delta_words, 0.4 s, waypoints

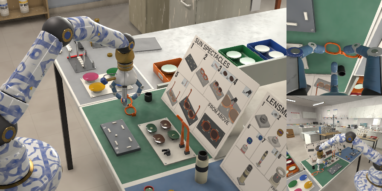R -76 982 1487, 0 100 0, 6 0 100, 49, tips 0 -33 134, 28 16 134, -28 16 134. Base. Camera 1033, -1 54 84, 100 1 0

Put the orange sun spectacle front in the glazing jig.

R right 15 down 47 near 2 cw 1 open 1t500500500i500500500m500500500 B500500500
